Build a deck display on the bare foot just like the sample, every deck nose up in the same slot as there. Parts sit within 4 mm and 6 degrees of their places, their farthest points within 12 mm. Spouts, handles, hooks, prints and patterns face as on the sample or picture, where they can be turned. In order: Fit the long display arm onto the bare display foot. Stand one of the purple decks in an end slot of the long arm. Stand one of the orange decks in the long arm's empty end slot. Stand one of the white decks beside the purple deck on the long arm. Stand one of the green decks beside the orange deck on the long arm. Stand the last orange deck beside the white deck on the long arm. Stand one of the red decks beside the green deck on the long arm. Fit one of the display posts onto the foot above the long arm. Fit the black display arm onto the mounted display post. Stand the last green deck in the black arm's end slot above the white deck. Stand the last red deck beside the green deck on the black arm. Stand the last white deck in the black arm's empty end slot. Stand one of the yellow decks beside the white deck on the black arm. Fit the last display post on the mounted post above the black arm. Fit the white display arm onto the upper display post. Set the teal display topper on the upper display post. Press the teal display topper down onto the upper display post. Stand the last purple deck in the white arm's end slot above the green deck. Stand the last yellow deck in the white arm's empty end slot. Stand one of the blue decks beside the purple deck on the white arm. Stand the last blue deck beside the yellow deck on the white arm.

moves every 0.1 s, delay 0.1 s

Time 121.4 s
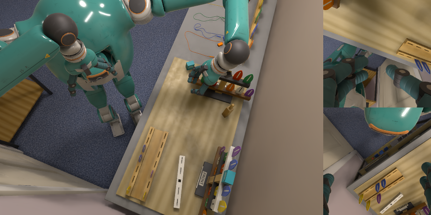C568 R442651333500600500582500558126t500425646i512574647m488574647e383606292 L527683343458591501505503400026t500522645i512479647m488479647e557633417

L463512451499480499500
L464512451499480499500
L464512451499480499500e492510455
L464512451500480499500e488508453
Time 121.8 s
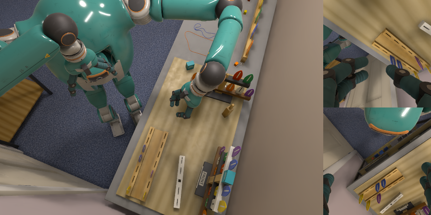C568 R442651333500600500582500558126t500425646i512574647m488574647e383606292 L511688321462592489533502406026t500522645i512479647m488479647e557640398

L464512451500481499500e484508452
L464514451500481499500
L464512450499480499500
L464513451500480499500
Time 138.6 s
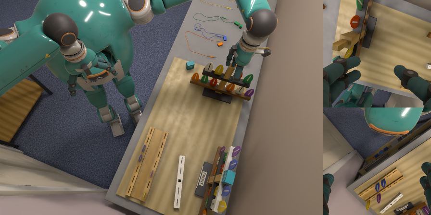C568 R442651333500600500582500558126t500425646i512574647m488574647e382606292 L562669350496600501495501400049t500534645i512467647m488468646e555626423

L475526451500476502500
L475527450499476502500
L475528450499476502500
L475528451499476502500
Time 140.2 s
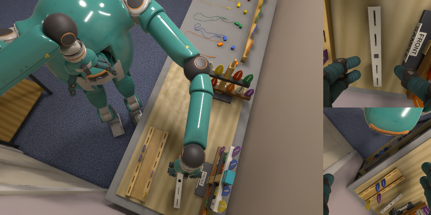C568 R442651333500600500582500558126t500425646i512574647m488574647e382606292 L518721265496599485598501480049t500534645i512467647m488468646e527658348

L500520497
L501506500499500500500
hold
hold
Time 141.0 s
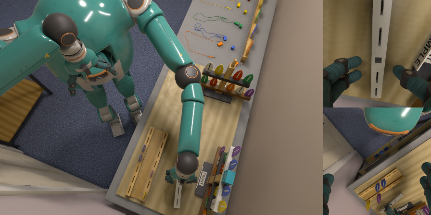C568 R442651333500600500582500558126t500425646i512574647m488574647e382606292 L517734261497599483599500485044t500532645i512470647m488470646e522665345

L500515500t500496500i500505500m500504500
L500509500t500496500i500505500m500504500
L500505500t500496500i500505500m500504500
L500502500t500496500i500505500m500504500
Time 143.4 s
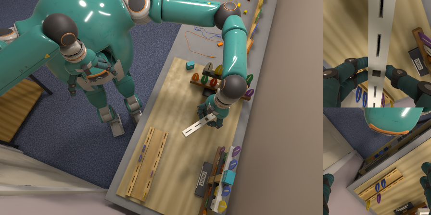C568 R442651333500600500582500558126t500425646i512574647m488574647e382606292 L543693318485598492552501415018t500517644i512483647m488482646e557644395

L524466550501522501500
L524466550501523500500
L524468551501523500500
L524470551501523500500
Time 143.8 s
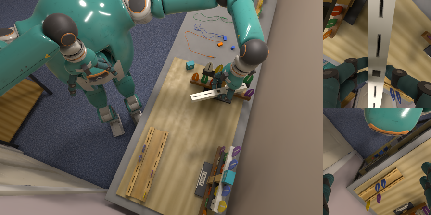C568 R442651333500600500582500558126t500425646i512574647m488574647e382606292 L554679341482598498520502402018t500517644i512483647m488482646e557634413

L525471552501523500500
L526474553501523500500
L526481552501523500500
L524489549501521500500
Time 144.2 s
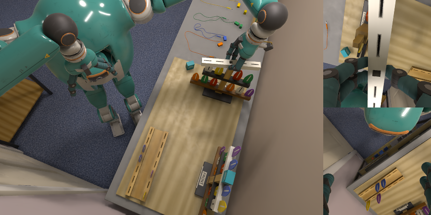C568 R442651333500600500582500558126t500425646i512574647m488574647e382606292 L565667364483598505486503401018t500517644i512483647m488482646e553625430

L517501535501515500500
L510511520501509499500
L505510508t500474487i500524489m500523490
Lt500479491i500519492m500518492
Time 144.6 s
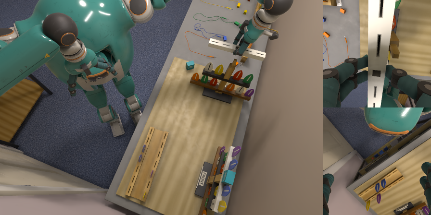C568 R442651333500600500582500558126t500425646i512574647m488574647e382606292 L571668378485598509467504406018t500517644i512483647m488482646e547618439

Lt500480492m500518493
hold
L499500498t500479491m500517493
L499500491
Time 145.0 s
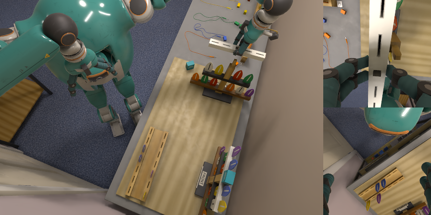C568 R442651333500600500582500558126t500425646i512574647m488574647e382606292 L571668378485598509467504406018t500518645i512483646m488483646e547618440

L500500483501499501500
L500500480
L500500481500499501500
L500500489
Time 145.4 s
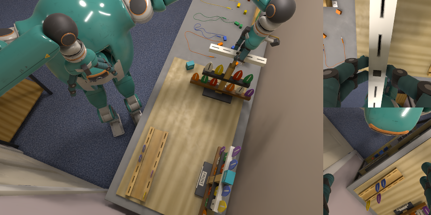C568 R442651333500600500582500558126t500425646i512574647m488574647e382606292 L571668371484598510468504406018t500518645i512483646m488483646e551622434

Lt500477489i500519492m500518492
Lt500474487i500521491m500521491
Lt500471485i500524489m500523490
Lt500470484i500525488m500524489
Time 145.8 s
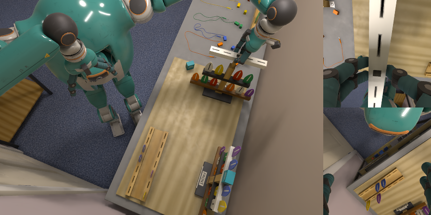C568 R442651333500600500582500558126t500425646i512574647m488574647e382606292 L571668369483598510468504405018t500518645i512483646m488483646e552624432

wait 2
L501501500
L501503500
L501505500
L500506500
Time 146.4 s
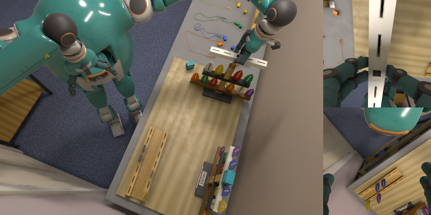C568 R442651333500600500582500558126t500425646i512574647m488574647e382606292 L572669369483598510468504405018t500518645i512483646m488483646e552624432

L500506500
L500505500
L500505500
L500507500
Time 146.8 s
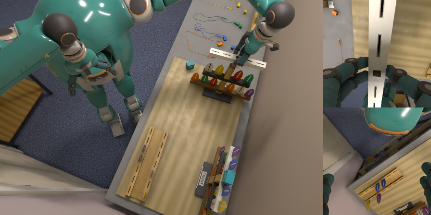C568 R442651333500600500582500558126t500425646i512574647m488574647e382606292 L572671369483598510468504405018t500518645i512483646m488483646e552624432

L500508500
L500508500
L500508500
L500508500
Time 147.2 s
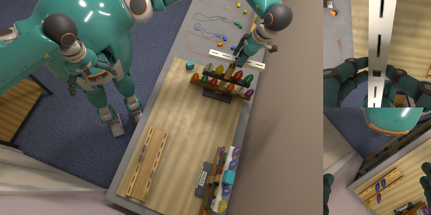C568 R442651333500600500582500558126t500425646i512574647m488574647e382606292 L572674370484598510468504405018t500518644i512483646m488483646e552624432

L500508500
L500508500
L500508500
L500508500
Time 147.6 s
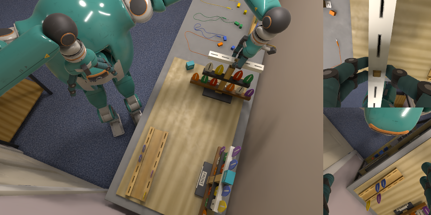C568 R442651333500600500582500558126t500425646i512574647m488574647e382606292 L572676370484598510468504405018t500518644i512483646m488483646e552624433

L500508500
L500509500
L500509500
L500508500
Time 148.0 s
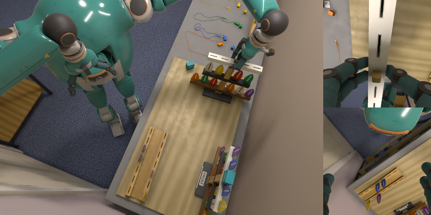C568 R442651333500600500582500558126t500425646i512574647m488574647e382606292 L571679370483598510468504405018t500518644i512483646m488483646e552624433

L500508500
L500507500
hold
hold
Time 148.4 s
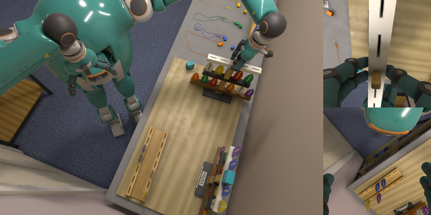C568 R442651333500600500582500558126t500425646i512574647m488574647e382606292 L571681370483598510468504405018t500518644i512483646m488483646e552625433

L501502500t500478489i500519492m500519492
L501501500t500492497i500507498m500507498
L500501499t500501500i500499500m500499500
L500499499t500502500i500498500m500498500
L500488500t500503500i500497500m500497500
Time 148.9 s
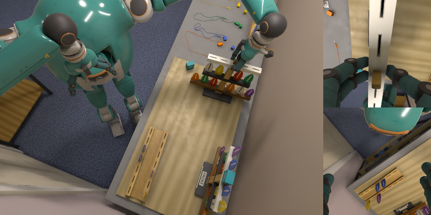C568 R442651333500600500582500558126t500425646i512574647m488574647e382606292 L572681370483598510468504405021t500520645i512482647m488481646e552625433

L500475500t500503500i500496500m500496500
L499467502t500512500i500487500m500488500
L497468507500498501500m500488501
L493482519500494501500t500509501i500491500
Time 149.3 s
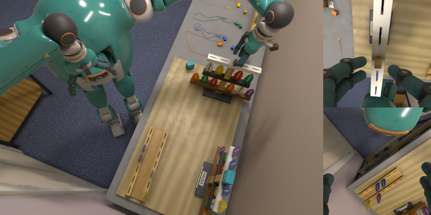C568 R442651333500600500582500558126t500425646i512574647m488574647e382606292 L571670370483598509468504405037t500528645i512474647m488474646e552624433

L488501532500491501500m500496500e480478533
L483516543500488502500
L479526547500486503500t500501500
L476535544500485502500i500499500
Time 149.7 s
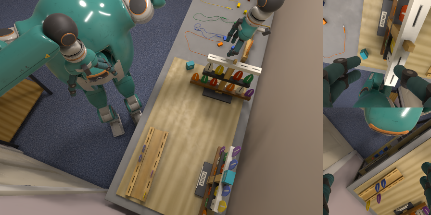C568 R442651333500600500582500558126t500425646i512574647m488574647e382606292 L565671385480598507483503401049t500534646i512468647m488468647e543615445

L474542536499485502500
L472546528499486502500
L471549522499486502500
L471551518499486502500
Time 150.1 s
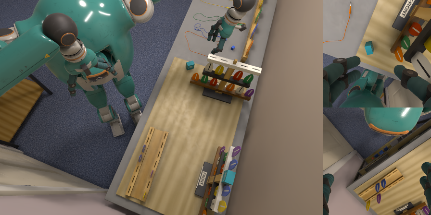C568 R442651333500600500582500558126t500425646i512574647m488574647e382606292 L552690400476597501506502400050t500534646i512467647m488467647e529606457

L471552515499487501500e499499502
L471553512499488501500e507503497
L474553510499489501500e513506491
L484548506499493501500
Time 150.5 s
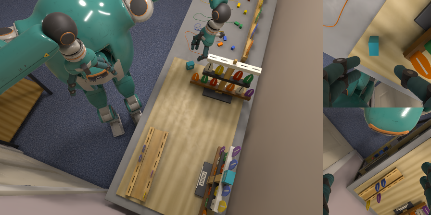C568 R442651333500600500582500557126t500425646i512574647m488574647e382606292 L539714406474596494525501403050t500534646i512467647m488467647e527605458

L493537502
L499520500500499500500
L500507500
hold
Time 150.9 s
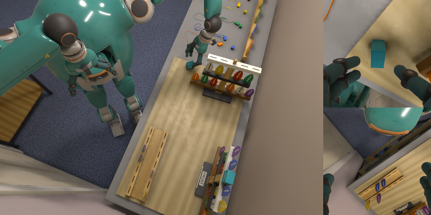C568 R442651333500600500582500558126t500425646i512574647m488574647e382606292 L536727407474596492530500405050t500534646i512467647m488467647e535609453

hold
L501508499500501500500t500495500i500504500m500504500
L501518499i500505500m500505500
L500521499t500495500i500505500m500505500
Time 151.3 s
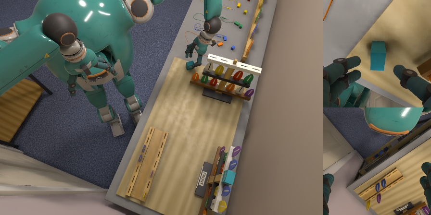C568 R442651333500600500582500558126t500425646i512574647m488574647e382606292 L536729407474596492529500404046t500532646i512469647m488469647e536610452

L500518499t500494500i500505500m500505500
L500513500t500494500i500505500m500505500
L500508500t500494500i500505500m500505500
L500504500t500494500i500505500m500505500
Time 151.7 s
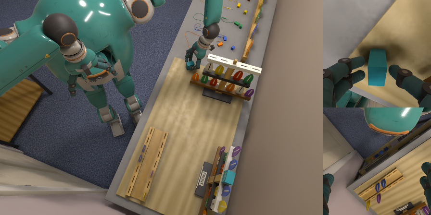C568 R442651333500600500582500558126t500425646i512574647m488574647e382606292 L535737407473596492529500404033t500525646i512475647m488475647e541615448

Lt500494500i500505500m500505500
Lt500494500i500505500m500505500
Lt500494500i500505500m500505500
Lt500499500i500502500m500501500
Lt500490496i500508498m500507498
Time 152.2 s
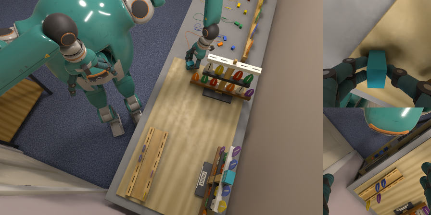C568 R442651333500600500582500558126t500425646i512574647m488574647e382606292 L535737407474596492529500404021t500519646i512480647m488480647e542616448

Lt500480491i500515494m500515494
L500498500t500473486i500521491m500521491
L501488500500501500500t500475487
L503475499500502500500t500474487i500521492m500521492
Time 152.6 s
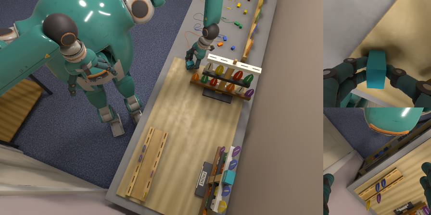C568 R442651333500600500582500558126t500425646i512574647m488574647e382606292 L535737407474596492529500404018t500517645i512481647m488481646e542615448

L509462496500504500500t500475487i500521491
L517452493500507500500e479486518
L522448491500510501500e482491517
L524447490501511501500e488496511
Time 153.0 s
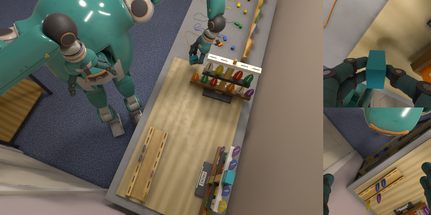C568 R442651333500600500582500558126t500425646i512574647m488574647e382606292 L540721406474596494523500403018t500516645i512481647m488481646e534609454

L525448488501511501500
L526448486500511500500
L525448484500512500500
L524449480501512500500
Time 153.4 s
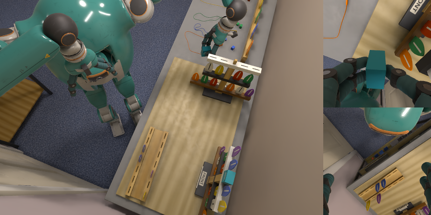C568 R442651333500600500582500558126t500425646i512574647m488574647e382606292 L551698401473596499506501400018t500516645i512481647m488481646e530607457

L523452474501512500500
L522455469501513500500
L520458464501513500500
L519461461501513500500
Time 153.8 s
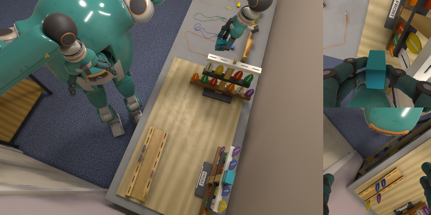C568 R442651333500600500582500558126t500425646i512574647m488574647e382606292 L562676390473596506487502401018t500516645i512481647m488481646e538611451

L518469459501513500500
L516479461501511500500
L511496471501507500500
L505509484501504500500
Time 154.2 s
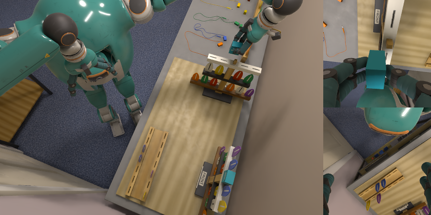C568 R442651333500600500582500558126t500425646i512574647m488574647e382606292 L570662374475596512469503405018t500516645i512481647m488481646e552623432

L502509494
hold
hold
hold
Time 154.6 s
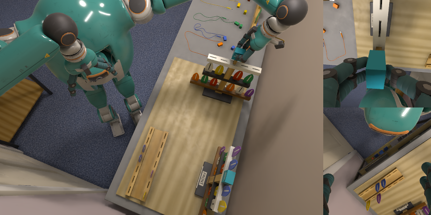C568 R442651333500600500582500558126t500425646i512574647m488574647e382606292 L571665370475596513466504406018t500516645i512481647m488481646e554626427

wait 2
L500501500
L500502499499500499500
L500502499
L501502499499500500500
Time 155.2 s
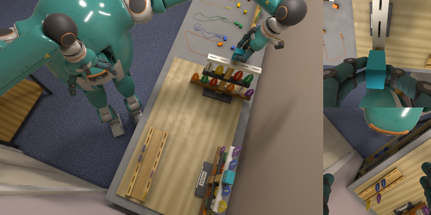C568 R442651333500600500582500558126t500425646i512574647m488574647e382606292 L571665369476596513466504406018t500516645i512481647m488481646e554626428

L501504499
L500505500
L500504500
L500504500
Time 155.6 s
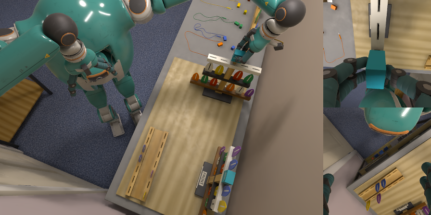C568 R442651333500600500582500558126t500425646i512574647m488574647e382606292 L572667369476596512466503406018t500516645i512481647m488481646e554626428

L500505500
L500505500
L500505500
L500506500
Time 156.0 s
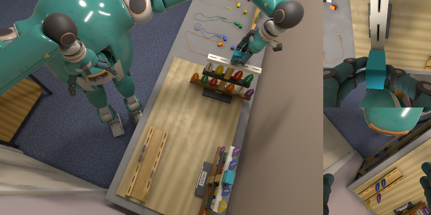C568 R442651333500600500582500558126t500425646i512574647m488574647e382606292 L572668369476596512466503406018t500516645i512481646m488481646e554626428

L500507499
L500508499
L501507500
Lt500476488m500521491
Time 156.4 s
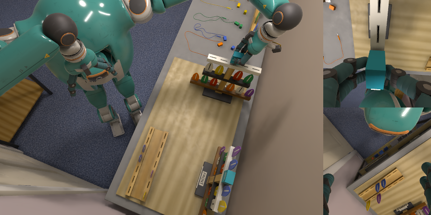C568 R442651333500600500582500558126t500425646i512574647m488574647e382606292 L571670369476596512466503406018t500516645i512481646m488481646e554626429

hold
L500503500
hold
Lt500487495i500511496m500511496
L500504500t500499500i500501500m500501500
Lt500501500i500499500m500499500
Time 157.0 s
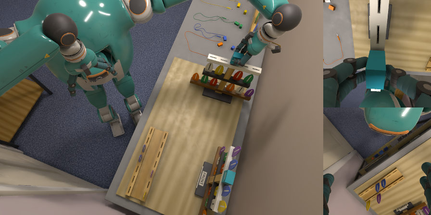C568 R442651333500600500582500558126t500425646i512574647m488574647e382606292 L572671369476596512466503406019t500517645i512481646m488481646e554626429

Lt500503500i500498500m500498500
L500506500498500497500t500503500i500497500m500497500
L499513501495500491500t500509500i500492500m500492500
L498519503493500486500t500511500i500491500m500490500
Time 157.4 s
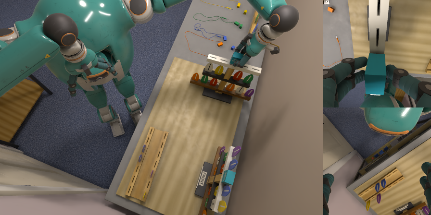C568 R442651333500600500582500558126t500425646i512574647m488574647e382606292 L572673369479597510466502406026t500521645i512478647m488478646e553626430

L497523503492500483500m500493500
L497526502493500487500i500497500m500497500
L499529500497500494500
L501527499
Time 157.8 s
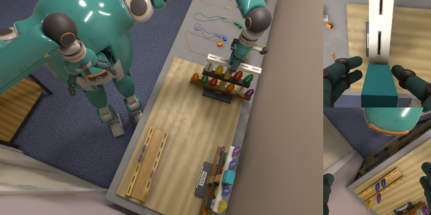C568 R442651333500600500582500558126t500425646i512574647m488574647e382606292 L571684370500600501466500406043t500531645i512470647m488470647e547618440

L501522499
L501517501
L500517502
L501515501
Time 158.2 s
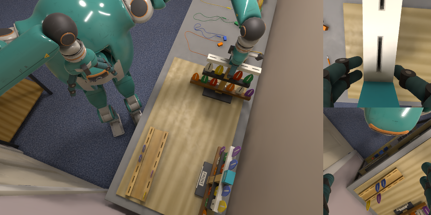C568 R442651333500600500582500558126t500425646i512574647m488574647e382606292 L571692370501600500466500406043t500531645i512470647m488470647e547619440

L502517501
L502518501502500502500
L501518502
hold
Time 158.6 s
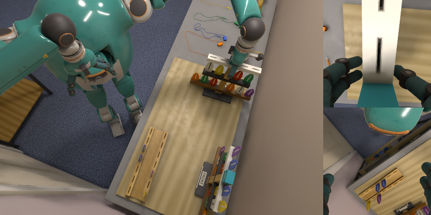C568 R442651333500600501582500558126t500425646i512574647m488574647e382606292 L572692370501600500466500406044t500531645i512470647m488470647e548619439

hold
hold
L500517502
L499516502501500501500
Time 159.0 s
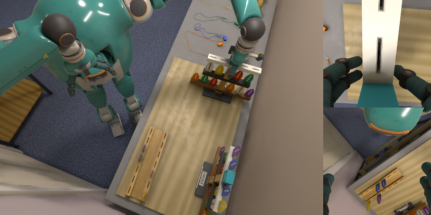C568 R442651333500600501582500558126t500425646i512574647m488574647e382606292 L572692370501600500466500406044t500531645i512470647m488470647e548619439

L499513502
L500509502
L500505501500500500500
L500500500
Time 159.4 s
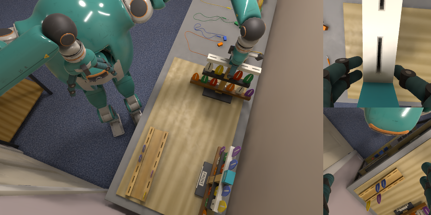C568 R442651333500600501582500558126t500425646i512574647m488574647e382606292 L571692370500600500466500406044t500531645i512470647m488470647e547619439

L500488500
L500474500e499500503
L500456500
L499446500
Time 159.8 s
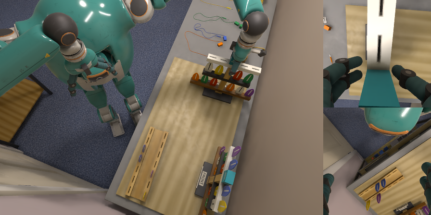C568 R442651333500600500582500558126t500425646i512574647m488574647e382606292 L571684370501600500466500406044t500531645i512470647m488470647e547618441

L498448499501499501500
L494458494501497502500
L484475480501492502500
L473492466501486502500
